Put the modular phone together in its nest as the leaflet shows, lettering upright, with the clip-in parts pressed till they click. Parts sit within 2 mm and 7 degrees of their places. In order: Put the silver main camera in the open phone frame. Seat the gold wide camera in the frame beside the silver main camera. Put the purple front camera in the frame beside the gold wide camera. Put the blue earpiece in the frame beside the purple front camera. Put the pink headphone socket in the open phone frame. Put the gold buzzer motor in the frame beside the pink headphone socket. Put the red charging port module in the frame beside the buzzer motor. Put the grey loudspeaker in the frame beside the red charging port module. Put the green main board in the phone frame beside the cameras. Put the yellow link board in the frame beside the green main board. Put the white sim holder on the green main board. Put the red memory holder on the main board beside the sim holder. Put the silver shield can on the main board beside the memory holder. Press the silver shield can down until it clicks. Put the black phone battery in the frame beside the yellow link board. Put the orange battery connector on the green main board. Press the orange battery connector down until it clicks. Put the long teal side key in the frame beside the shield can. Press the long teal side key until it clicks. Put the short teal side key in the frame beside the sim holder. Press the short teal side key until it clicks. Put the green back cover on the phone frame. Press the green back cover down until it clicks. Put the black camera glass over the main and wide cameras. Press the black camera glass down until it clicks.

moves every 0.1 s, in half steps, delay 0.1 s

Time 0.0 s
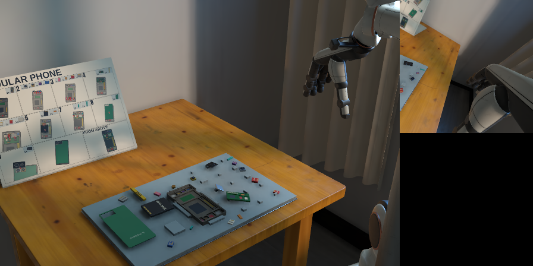C527 R587631565500600501462500593136t521485675i530648677m506649678r482650673l460647646e598562433

hold
R500504500
R500518500e500518500
R500534500e500536500
R499540498e499546498
R502530499e499536498
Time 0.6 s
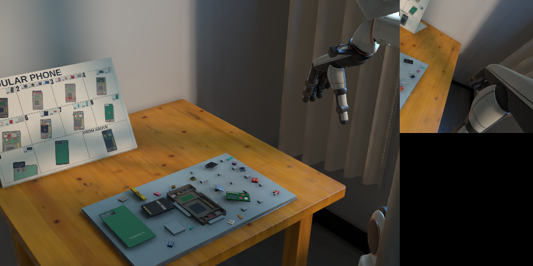C527 R587637565500600500462500593136t521485675i530648677m506649678r482650673l460647646e598566433

R502516499e500520500
hold
hold
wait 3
Ri499500500m500495500
Ri496500500m500466495r500478502l501493503
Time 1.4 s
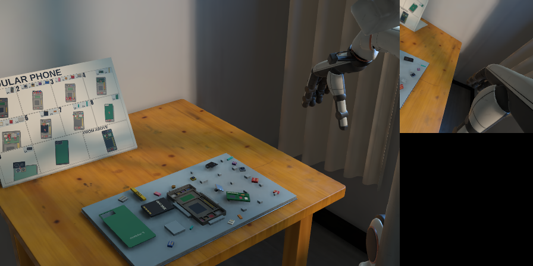C527 R587640565500600501462500593136t521485675i530648677m506649678r482650673l460647646e598571433

Ri494500500m501428470r501439488l503462509
Ri493500499m502428443r503413448l509419487
Rm503456440r503436425l509419448
Rm502484465r502474439l505454435
Rm501496488r501498473l501491459
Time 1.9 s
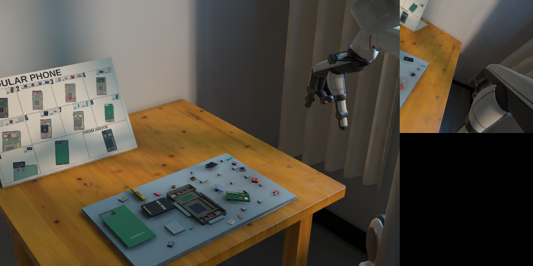C527 R587640565501600501462500593100t521484675i522644678m508567623r485559622l468564631e598571433

Rm500498493l501501486
Rt500501500i499500500r500500498l501501493
R498500499t500507501i500495500r500500498
R496502499t500512501i500490500
R489506499500502500500t500515501i500489500
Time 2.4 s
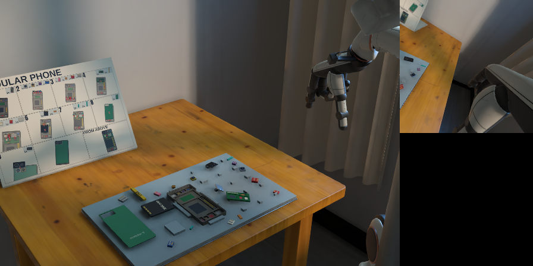C527 R587640565500600501462500593094t522487676i521641678m508562606r486557594l470555585e598571433

R483510499t500513500i500489499
R479514500500504500500t500513500i500489500
R479516498500504500500t500513500i500489500
R476518497500504500500t500513500i500487499
R475516499500504500500t500511500i500488495
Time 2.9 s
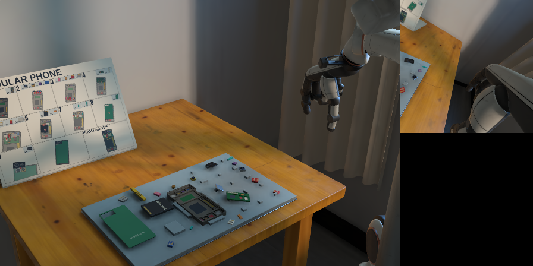C527 R582643565501600500465500593062t522509677i521622678m508562606r486557594l470555585e599571433

R475516499500504500500t500509496i500488487
R477518498500504500500t500509490i502488480
R477516498502504501500t501510483i502490485
R475516499502504501500t500506487i502490493
R475516499500504500500t500503491i501490499
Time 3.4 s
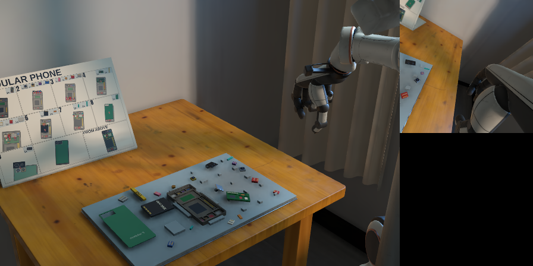C527 R575648565501600500468500595033t522527666i523600658m508562606r486557594l470555585e600571433

R475518499500504500500t501507494i501488500
R477518498500504500500t502511495i501494499
R477518498500504500500t502510497i501495499
R475516499500504500500t501507499
R475516499500504500500t500507500
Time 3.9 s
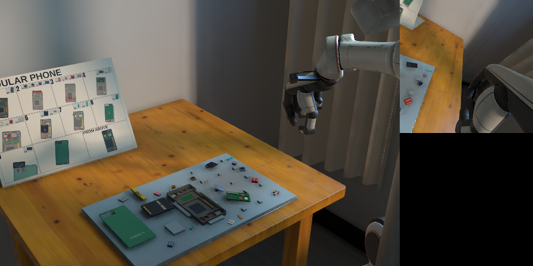C527 R567653565501600500473500596013t524540654i525588657m508562606r486557594l470555585e601571435

R477516498501504502500t500500499i500496498m500500499r500500499
R477518498501504502500t500498500i500499500m500501500r500500501
R477516498502504499500t500502500r500500501
R474516497500504500500t501507498i501495498m500500499r500500499l501501499
R475516499500504500500t500502500i499500500m500500501r500501500l501500500
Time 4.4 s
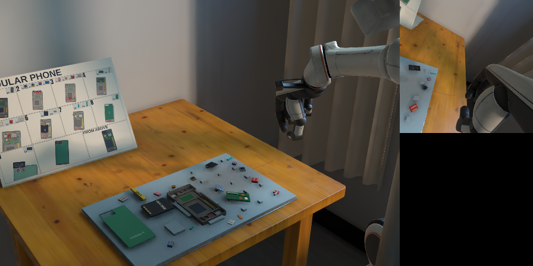C527 R561657564501600500476500597011t524542654i525586656m509562605r486557594l470555585e601570437

R475518499500504500500t500502500i500498500m500500501
R477518498501504502500i499503501r500500501
R477516498501504502500t500501501
R477516498500504500500
R475518499500504500500
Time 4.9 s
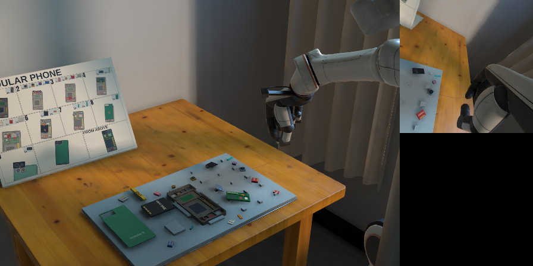C527 R554662564500600500480500598006t525547654i525586656m509562606r486557594l470555585e601570440

R477516498
R477516498500504500500
R477516498
R475518499500504500500
R477516498502504501500
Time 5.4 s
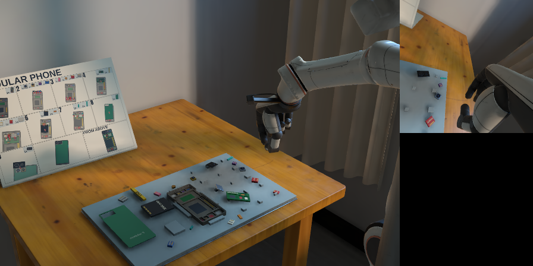C527 R547667564501600499484501599006t525547655i525586656m509562606r486557594l470555585e599570444

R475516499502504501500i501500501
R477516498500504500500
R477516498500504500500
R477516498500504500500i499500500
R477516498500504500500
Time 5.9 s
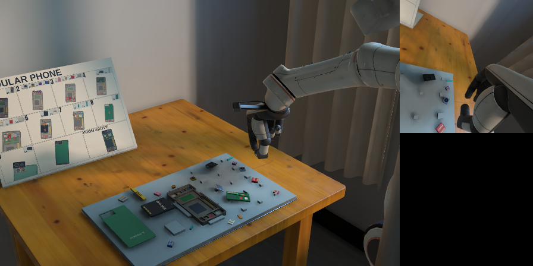C527 R540672564501600500488500599006t525547655i526586657m509562606r486557594l470555585e597570448

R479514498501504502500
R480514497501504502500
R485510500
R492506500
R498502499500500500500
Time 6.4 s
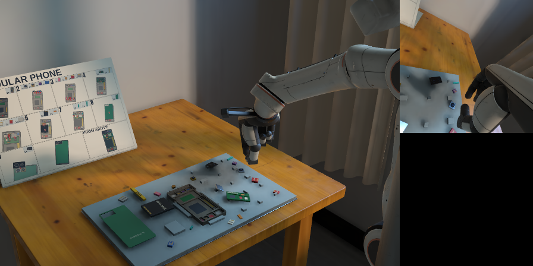C527 R535676564500600500491500600006t525547655i525586657m509562606r486557594l470555585e594570452

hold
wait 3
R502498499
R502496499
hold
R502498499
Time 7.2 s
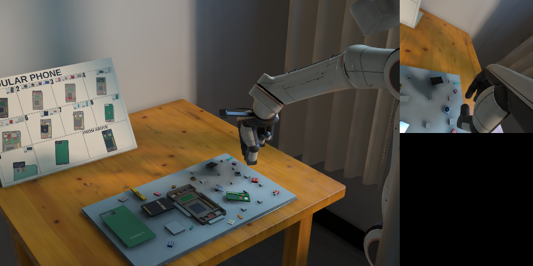C527 R534676564500600500491500600006t525547655i525586657m509562606r486557594l470555585e594570452

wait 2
R501500498500508500500
R498500494500518500500
R495500491500532500500
R493498490500546500500
R492498488500558500500
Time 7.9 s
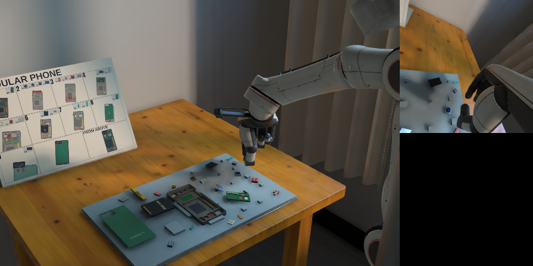C527 R534676563500600500505500600006t525547655i525586657m509562606r486557594l470555585e593570453

R491500484499566498500
R491500482499568498500
R489500482499570498500
R489502484499570498500
R489502484497570497500
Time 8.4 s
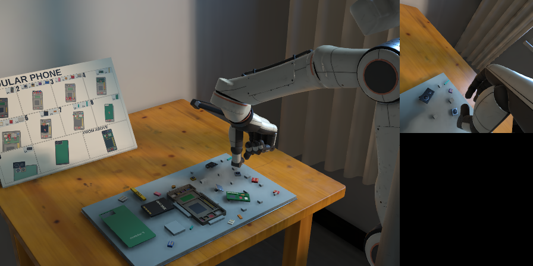C527 R531676559499600501561500579006t525547655i525586657m509562606r486557594l470555585e583573461

R491502482498570499500
R491502482498568499500
R491502484498562499500
R492500488496552499500
R495500491496538501500
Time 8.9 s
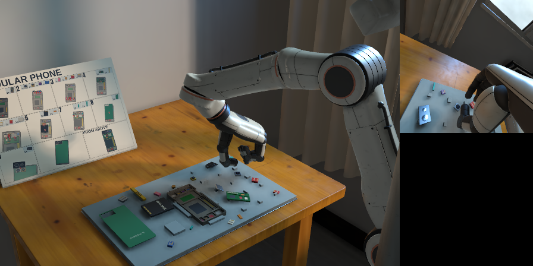C527 R528677555500600502596500527006t525547655i525586657m509562606r486557594l470555585e569580473

R498500494498524501500
R501500496
hold
R501500498498500501500
R502498499
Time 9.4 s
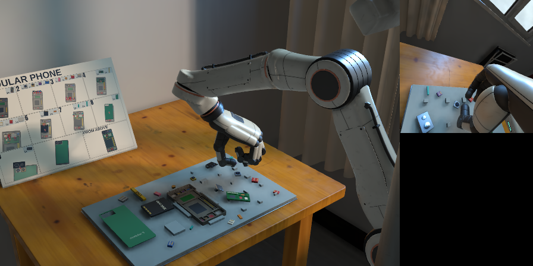C527 R527677553500600501600500507006t525547655i525586657m509562606r486557594l470555585e566583477

hold
hold
hold
R502508506
R501518510500498500500
R500528515
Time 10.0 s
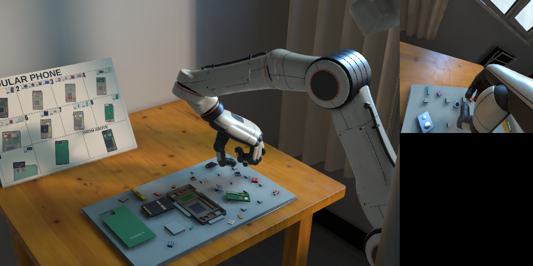C527 R527677554500600500600500507006t525547655i525586657m509562606r486557594l470555585e565583477

R500532513
R500526508
R501516502501498502500
R502508499
hold
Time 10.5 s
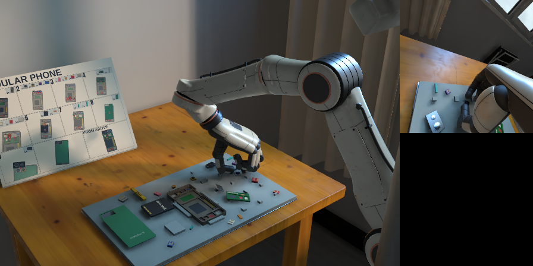C527 R527685557500600500600500509006t525547655i525586657m509562606r486557594l470555585e563585480

R502500499
Rt500503500i500497500
Rt500505500i501495500
Ri501495500
Rt500504500i501495500
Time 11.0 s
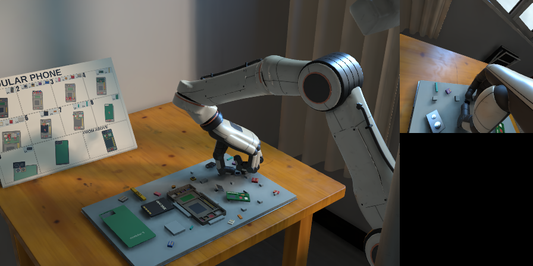C527 R527685557500600500600500509002t525550655i526584657m509562606r486557594l470555585e563585480

Rt500500499i500498499m500500499r500500499
Rt500502498i500497498m500500496r500500496l500501497
Rm500499495l501500496
Rt500505498i500496498m500500495r500500496l501500496
Ri501495498m500500495r500500496l501501496
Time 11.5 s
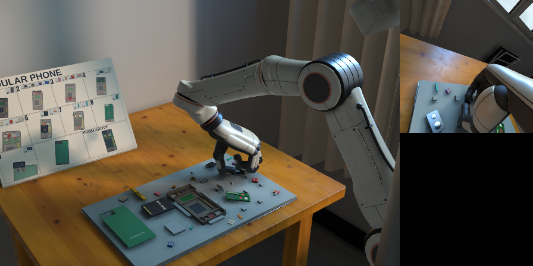C527 R527685557500600500600500509001t524550655i526582657m509561601r486557591l470556581e563585480

Rt501506498m500500496r500500496l501501496
Rm500500496r500501496
Rm500500496r500501496l500501497
R502492499m500500496r500501496l500501497
R501484498m500500496r499501496l500501497
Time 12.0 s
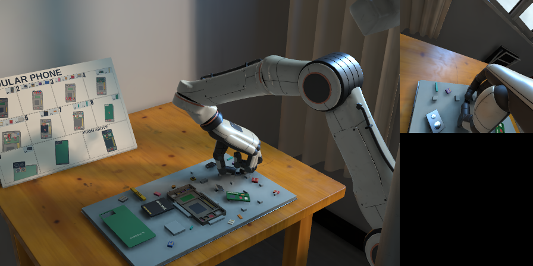C527 R527685557500600500600500509001t524550655i526582657m509562594r486558584l470557576e563585480

R493476492502498501500
R483472486502494501500m500501497r499502498l500501498
R465470473505488503500
R450474463508482506500m500502498r500502498l500501499
R435482450509476508500
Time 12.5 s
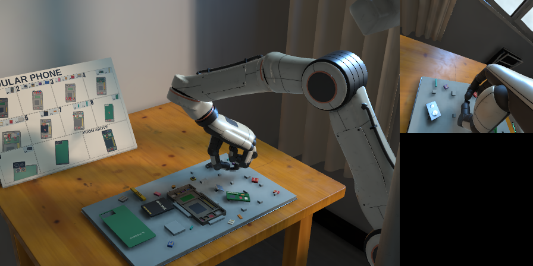C527 R521679553498600503599502516001t525550655i526582657m509563590r486559581l469559573e564583477

R430490445509474510500
R425494443510474512500
R425496443508474512500
R426498445506474513500
R426498447506474513500
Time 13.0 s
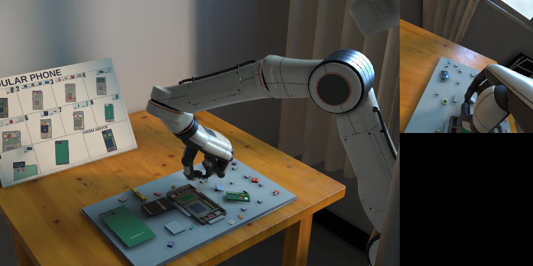C527 R500677538488599510592508539002t525550655i526582657m509564589r486560580l469559572e564580466

R434498451506476513500
R446498457505480511500
R462496471503486510500
R476498482500490506500
R491498492
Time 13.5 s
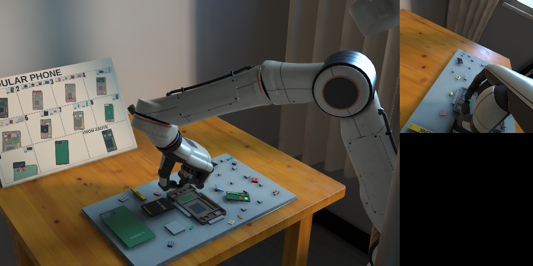C527 R484677528478597511582512556002t525550655i526582657m509564589r486560580l469559572e564578460

hold
hold
R502498501501500502500
hold
hold
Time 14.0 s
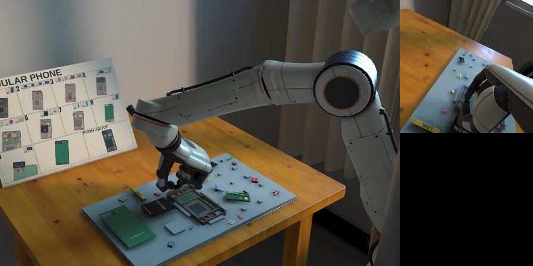C527 R483677527476597511581514557002t525550655i526582657m509564589r486560580l469559572e564578459

R501504502
R498512507
R494520508502500501500
R494522508
R495518506
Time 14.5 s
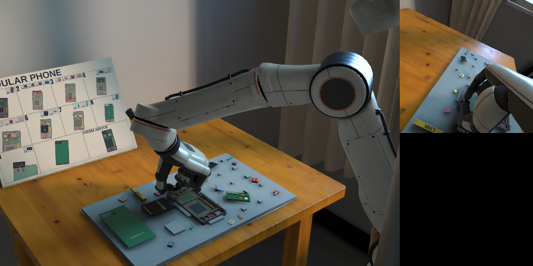C527 R482680528476596512581513557002t525550655i526582657m509564589r486560580l469559572e562579460

R497512503
R498508501
R502504499
hold
R506502498
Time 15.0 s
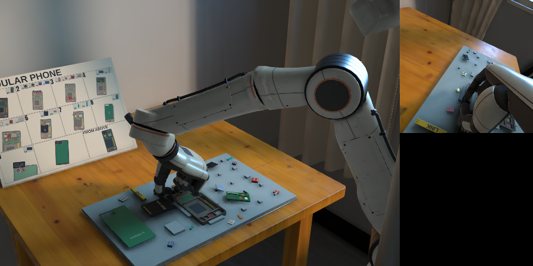C527 R481683529476596512581513557002t525550655i526582657m509564589r486560580l469559572e561580461

R508502498
R508502498499500498500
R504502499495500491500
R500502500489502482500
R499502502488502479500
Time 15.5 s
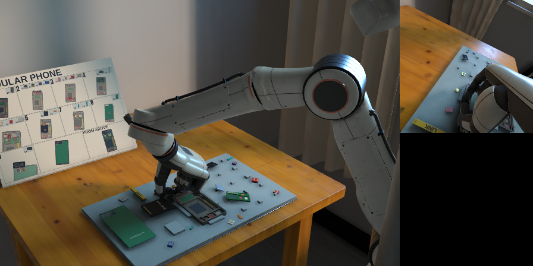C527 R482683529480598510582511557002t525550655i526582657m509564589r486560580l469559572e560581461

R499504502488502479500t500504498i500496498r500501499
R500504500492500486500t500501499i500498499
R500504500t500499501i501500500r500499500
Rt501498501i501501500r500499500
Rt501497501i500502500
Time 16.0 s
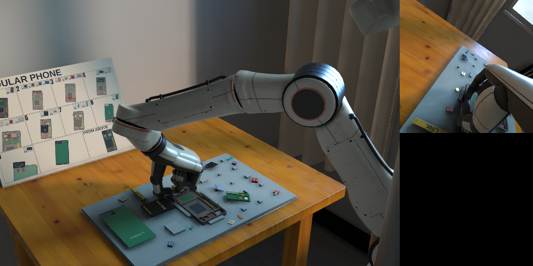C527 R481683529492600502583505555002t525550654i526583657m509564589r486560580l469559572e552586465

hold
Ri499502500
Rt501496502
hold
R502496499t501496503i500501500
R504488499t500495503
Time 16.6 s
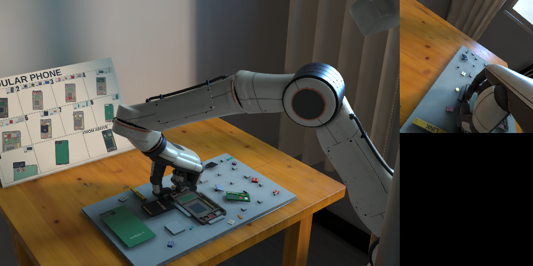C527 R481683529492600502583505555004t525549653i525585657m509564589r486560580l469559572e552586465

R506476492499500496500
R509466487498500492500t500499500m500499503r500500502l500499502
R508470485497500490500t499502499m500499508r500499502
R508482485497500490500t499503499m500499508r500498508l501497507
R505492490m500500509l501498505
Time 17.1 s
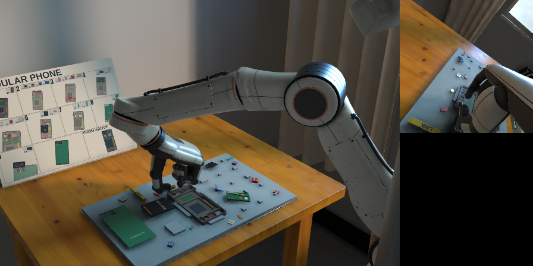C527 R483678527497600501583502555008t525545656i526586657m509563592r486559581l469558574e552586465

Rm500500508
Rm500500503r500500503l500500502
Rm500500503r500500503l500500502
R504498501t500502500i500498500m500499503r500499506l501499505
R509498510t500502499i500497499m500499502r500500503
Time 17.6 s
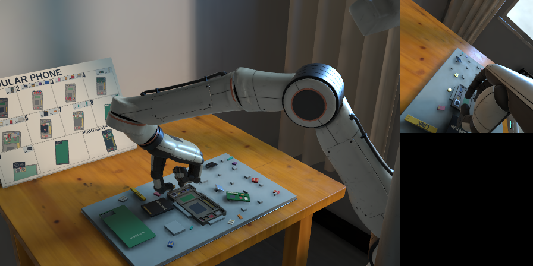C527 R483677526499600500583501555005t525548655i526586657m509563602r486558590l469556580e552586464

R516496525t500501500i500498500m500500502r499500503
R528496546499500498500
R539498564499498498500
R547498574
R545496570
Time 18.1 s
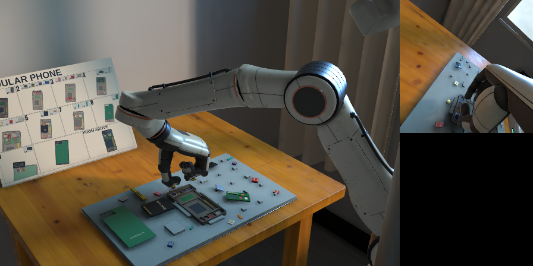C527 R489677535500600500583500556003t525549655i526584657m509562605r486557594l470555584e553586468

R534496551502498501500
R520498532
R510498514
hold
hold
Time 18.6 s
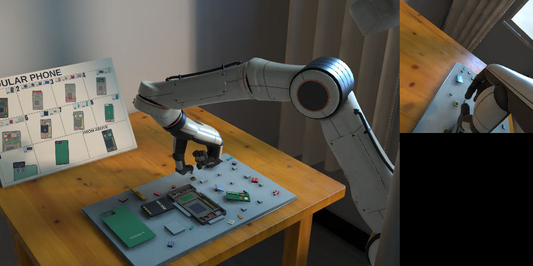C527 R496676548500600500582500557003t525549655i526584657m509562605r486557594l470555584e557585471

hold
R499506504500502500500
R495518512500504500500
R492530515500504500500
R493532512500504500500
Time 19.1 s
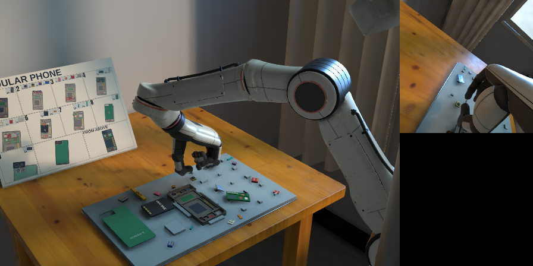C527 R496678549500600500583500556003t525549655i526584657m509562605r486557594l470555584e555586473

R498526507
R501516502
R502508499
hold
hold
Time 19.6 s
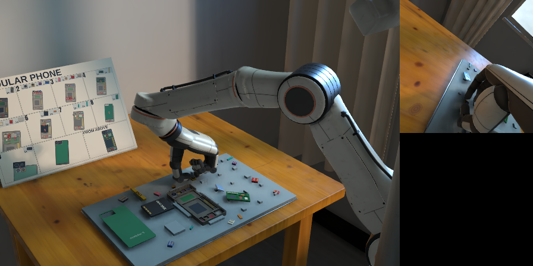C527 R494685551500600500584500554003t525549655i526584657m509562605r486557594l470555584e552589475

hold
Rt500505500i501495500
hold
Ri500495500
Rt500499499i500499499
R502500499t500501498i500497498m500500499r500500499
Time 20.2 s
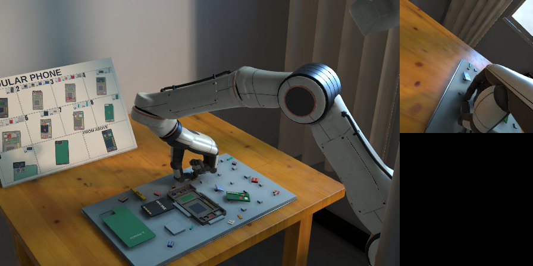C527 R494685551500600500584500554000t525552655i526581658m509562605r486557594l470555584e552589475

Rt501504497i501495497m500500495r500500496l501501497
Rt501505498l501501496
Rm500500495r500500496
Rt500506498m500500496r500500496l501501496
Rm500500496r500501496
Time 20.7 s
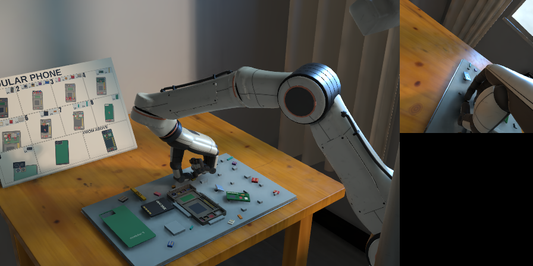C527 R494685551500600500584500554000t525551655i526580657m509562600r486557590l470556581e552589475

Rm500500496r500501496l500501497
R502494499m500500496r500501496l500501497
R502488499m500500496r500501496l500501497
R500480494502500499500m500500496r500501496l500501497
R497472482506500500500i501495497m500501496r500501497l500501497
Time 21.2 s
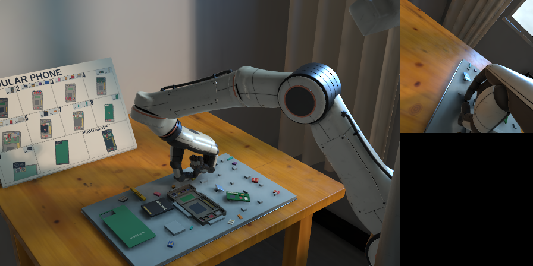C527 R494684551500600500584500554000t524552655i526580657m509562594r486558584l469558575e552589475

R489470464512500499500
R481474441518502497500m500501498r499502498
R474480426522502496500
R475488422524500495500
R479492433520500496500
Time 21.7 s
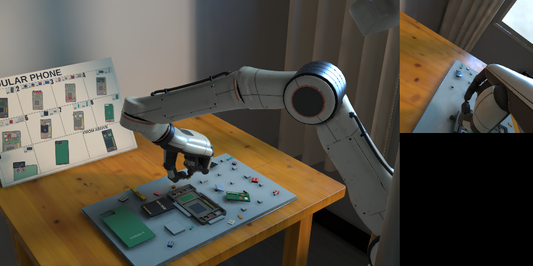C527 R490678540502599513584492553000t524552655i526580657m509564589r486560580l469559572e553586467

R488498458514500498500
R495502476
R499500490
hold
hold
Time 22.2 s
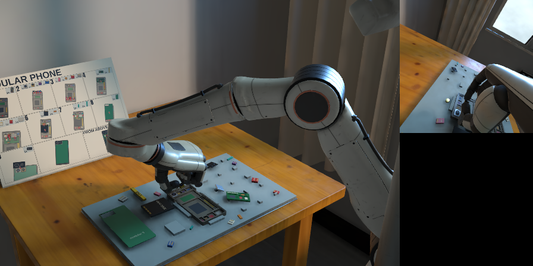C527 R487677529503597525584484552000t524552655i526580657m509564589r485560580l469559572e551585461

R499504502501500502500
R495512506501500504500
R496520509502498506500
R496522509502498506500
R498518507
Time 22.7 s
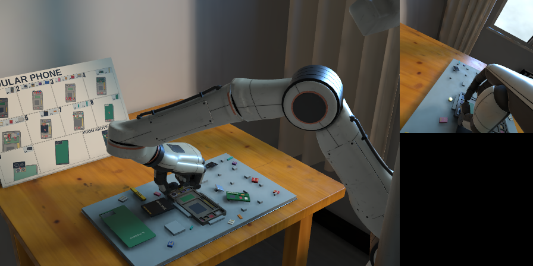C527 R485680531501597525584486552000t524552655i526580657m509564589r485560580l469559572e551586462

R501514504
R502508501
R502504499
R501504498
R503504495
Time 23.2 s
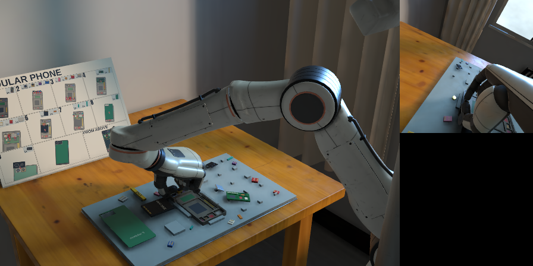C527 R485683532499597525584487552000t524552654i526580657m509564589r485560580l469559572e550587462

R502504493
R502504493498500501500
R503502497490500501500
R502502501480500502500
R503504503474498503500
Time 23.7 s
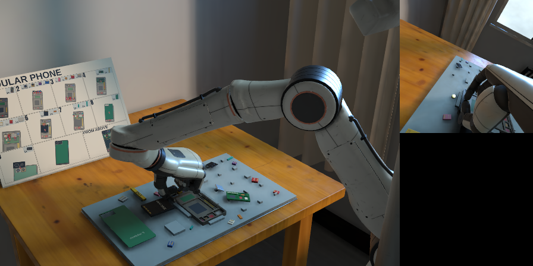C527 R485683531499597522584489553000t525553654i526581657m509564589r485560580l469559572e550586462

R504502505474498503500t500503499i500495498
R503502503484498503500t500501500i500498499
R502502501t501500500i500501500
Rt501499500i501502500
Rt500497500i500503500
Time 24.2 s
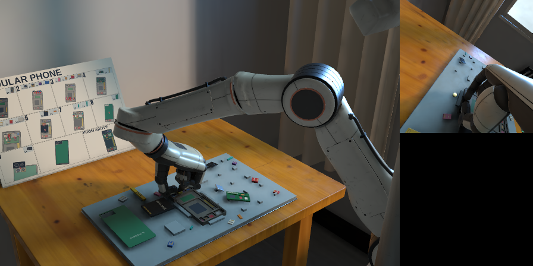C527 R485683531496600506584500555000t524553654i526581657m509564589r485560580l469559572e552586466

hold
Rt500497501
hold
R502498499t500498501
R502492499t500497502r501500500l499500500
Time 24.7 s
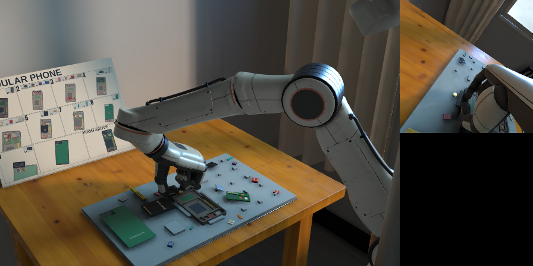C527 R485684531496600506584500555001t524551653i526584657m509564589r485560580l469559572e552586466

R504484499
R507474494498500499500t500499501m500499504r501499502l500499502
R509466487493500496500t500501500m500499508r500498506l501497507
R511470486493500496500m500499508r499498505l501498505
R511482486494500495500i499500500m500500509r499498509l502497505
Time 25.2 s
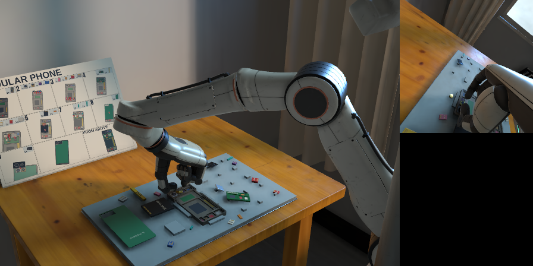C527 R486679530498600503584500555003t524549655i526584657m509562593r487559582l468557575e553585465

R506492492m500500508l502498504
R503496497498500499500m500500503r500500506
R502498499m499500503r500500503l501500503
Rm499500503r500500502
Rt500497500i500502500l500501502
